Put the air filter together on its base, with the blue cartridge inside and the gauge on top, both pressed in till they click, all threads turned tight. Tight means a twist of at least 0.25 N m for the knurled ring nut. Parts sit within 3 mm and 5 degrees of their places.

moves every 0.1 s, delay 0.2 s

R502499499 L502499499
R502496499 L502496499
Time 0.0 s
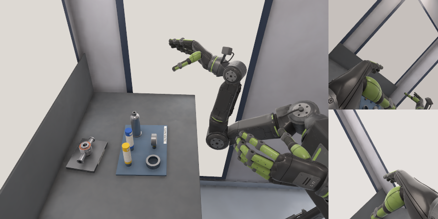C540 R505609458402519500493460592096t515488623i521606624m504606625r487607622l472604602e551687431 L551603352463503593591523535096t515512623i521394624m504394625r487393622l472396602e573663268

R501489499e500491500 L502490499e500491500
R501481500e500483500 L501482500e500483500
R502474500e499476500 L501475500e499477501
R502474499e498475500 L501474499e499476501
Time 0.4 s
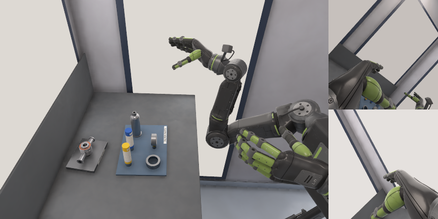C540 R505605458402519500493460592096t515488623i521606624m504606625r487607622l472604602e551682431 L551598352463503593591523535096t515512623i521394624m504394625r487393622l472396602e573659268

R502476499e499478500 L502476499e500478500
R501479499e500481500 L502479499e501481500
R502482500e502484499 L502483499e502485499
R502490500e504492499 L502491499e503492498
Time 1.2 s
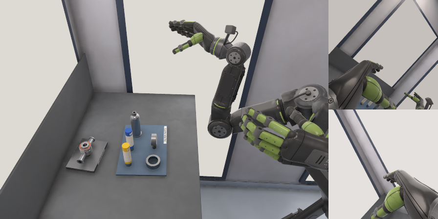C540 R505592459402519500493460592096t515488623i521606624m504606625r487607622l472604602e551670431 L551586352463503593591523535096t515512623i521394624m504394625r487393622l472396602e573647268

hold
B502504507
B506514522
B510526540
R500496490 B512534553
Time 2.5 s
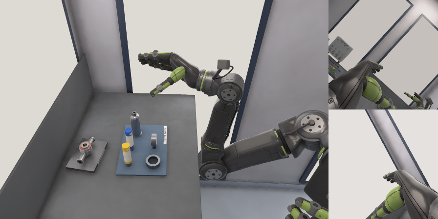C540 R486592402404518478472460588096t515488623i521606624m504606625r487607622l472604602e536670387 L555586309443503582580523555096t515512623i521394624m504394625r487393622l472396602e594646234

hold
hold
hold
hold
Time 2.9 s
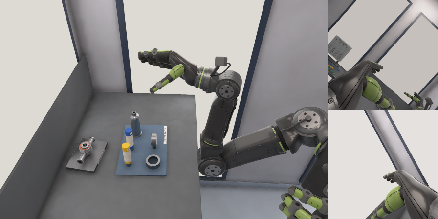C540 R485592403404519478472460587096t515488623i521606624m504606625r487607622l472604602e536670387 L555586309443503582581523555096t515512623i521394624m504394625r487393622l472396602e595647233

hold
hold
hold
Ri501500500r500492501l500499501
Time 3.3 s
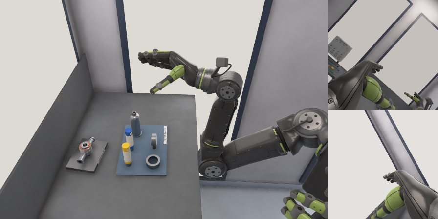C540 R486592403404519478472460587096t515488623i521606624m504606625r487607622l472604602e536670387 L555586310443503582581523555096t515512623i521394624m504394625r487393622l472396602e595646233

Ri502500500m501500500r500462496l502480507
Ri502500500m502500500r502437471l505448498
Rm502500500r502447450l507438471
Rr502474452l505459452
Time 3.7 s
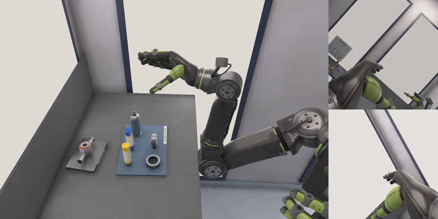C540 R485592403404519478472460587096t515488623i522605624m504606625r487580621l473592608e536670387 L555586309443503582581523555096t515512623i521394624m504394625r487393622l472396602e595646233

Rr501496473l502486462
Rl500500483
Rl500501496
R501504501500501500500t500511501i500485501m500488500r500500499l501501498
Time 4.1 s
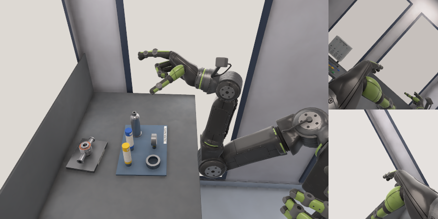C540 R485592403404519478472460587096t515488623i523606624m506606625r490540568l478538563e536670387 L555586310443503582581523555096t515512623i521394624m504394625r487393622l472396602e595646233

R500513505499502498500t500512501r500500499
R499525509497504495500t500514501i501487500m500488500
R498537512495508492500t500512500i501489500m500488500l500500499
R497547513493512488500t500512500i500490500m500488500
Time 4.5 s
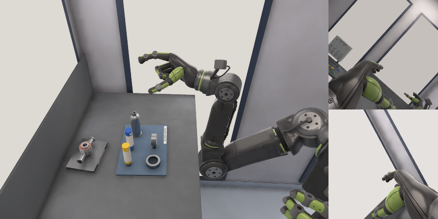C540 R485596405404520480473462589080t515498624i523591625m506596625r490540566l479539560e539674387 L555586309443503582581523555096t515512623i521394624m504394625r487393622l472396602e595646233

R496552514492515485500t500505500i500495500m500489500e516521493
R496555514492516485500t500504500i500497500m500495500e517520495
R495556515492515485500t500501500i500499500m501500500e517519494
R495555516492515486500t500509499i500494499m500497499r500500499l500500499e517516494
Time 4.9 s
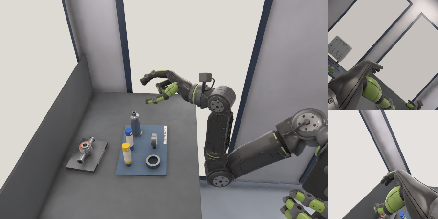C540 R483618411407537494485476596057t515510624i524582625m506582625r490540566l479539560e546684384 L555586309443503582581523555096t515512623i521394624m504394625r487393622l472396602e595647233

R495555517492514486500t500503500i500499500m500499500r500500499l501500500e516514496
R494556517493513487500t500508500i500496500m500494500l500500499e515514504
R493556516493513487500t500498500i500502500m500501500r500500501l500500501e512512512
R493554516493513487500i500502500m500501500e509508509
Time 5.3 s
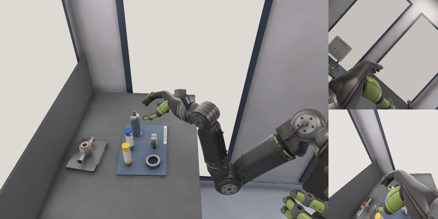C540 R481644419417555507502490599049t515515624i524579625m506580625r490540565l479539559e554691383 L555586309443503582581523555096t515512623i521394624m504394625r487393622l472396602e595646233

R493551515494512488500e506505501
R494544512495510490500e504503498
R496534509496507492500
R498520506497504495500
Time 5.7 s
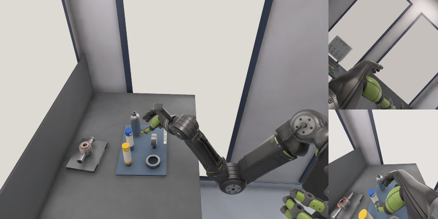C540 R478669426431570516520498598052t515514624i524580625m506580625r490540566l478539560e557694385 L555586310443503582581523555096t515512623i521394624m504394625r487393622l472396602e595647233

R500507502499502498500
hold
hold
hold
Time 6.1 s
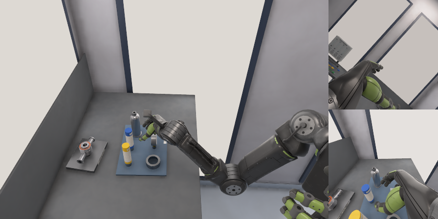C540 R476677428436575517525500597052t515513624i524580625m506580625r490540566l478539560e557694385 L555586310443503582581523555096t515512623i521394624m504394625r487393622l472396602e595646233

hold
R502498499
R502497499
R502497499
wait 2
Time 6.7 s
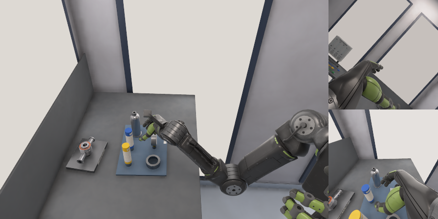C540 R477676428436575517525500597052t515513624i524580625m506580625r490540566l478539560e557694384 L555586310443503582581523555096t515512623i521394624m504394625r487393622l472396602e595646233

R492502504t500504500i500496500m500497500
R482505508t500505500i500495500m500495500
R475508510500501501500t500505500i500495500m500495500
R473509510t500503500i500499500m500499500
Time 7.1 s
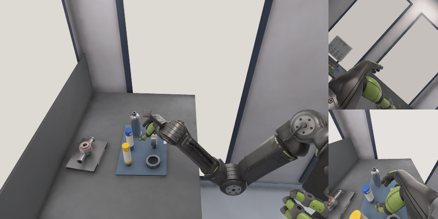C540 R474677429436575517525500597048t515515624i524578625m506579625r490540566l478539560e555692385 L555586309443503582581523555096t515512623i521394624m504394625r487393622l472396602e595646233

R476509508t501515498i499493499m500493498r500500498l500500498
R482507505t500505500i500497500m500497500r500500499l500500499
R491503502t501514497i499491499m500492498r500500498l501501498
Rt499493501i500502500m500502501r500500501l501500501
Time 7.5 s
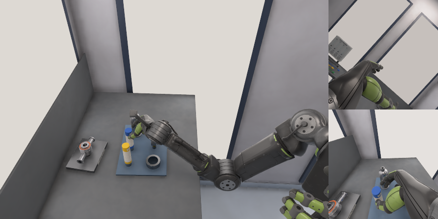C540 R463682433436575517526500597032t516525623i523572625m506572624r490540565l478539559e551688387 L555586310443503582581523555096t515512623i521394624m504394625r487393622l472396602e595646233

Rm500503501
Rt499490502i501505501
Rt500502501i500498501m500497501
Rt500506500i500496500m500495500
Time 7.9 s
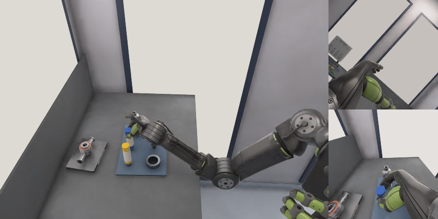C540 R461682434436574517526500597036t515522624i523573625m506573625r490540566l479539560e550688387 L555586310443503582581523555096t515512623i521394624m504394625r487393622l472396602e595646233

Rt500507500i500494500m500495500
Rt500506500i500494500m500494500
Rt500505500i500495500m500495500
Rt500502500i500494500m500494500
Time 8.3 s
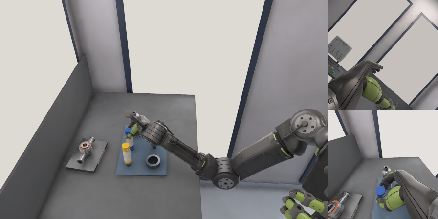C540 R461682434436574517526500597027t515526625i524569626m506568625r490540566l479539560e550688387 L555586310443503582581523555096t515512623i521394624m504394625r487393622l472396602e595646233

Rt500504499i500498499m500498499
Rt501511497i499496499m500496498r500500498l500500498
Rt502518495i499494498m500494497r500500497l500500497
Rt502519494i499492497m500492496
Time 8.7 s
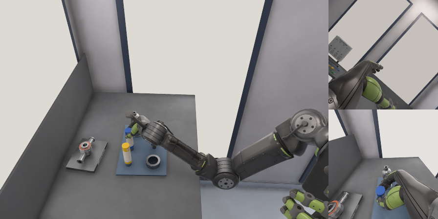C540 R461682434436574517526500597023t515527625i524565626m506565626r490540566l479539560e550688387 L555586310443503582581523555096t515512623i521394624m504394625r487393622l472396602e595646233

Ri499490497m499491496r500500497l501501497
R501490500r500500497
R501481500l501501498
R500479500500499500500m500491497r500500497l500500498
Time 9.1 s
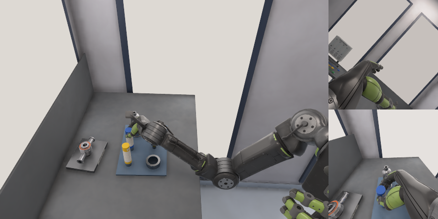C540 R461682434436575517526500597021t515529624i524565625m506565625r490540562l479540556e550687387 L555586310443503582581523555096t515512623i521394624m504394625r487393622l472396602e595646233

R497482499500497500500
R486484499500491500500r500501497l500500498
R474483499500484500500
R461479500500477500500e482477518
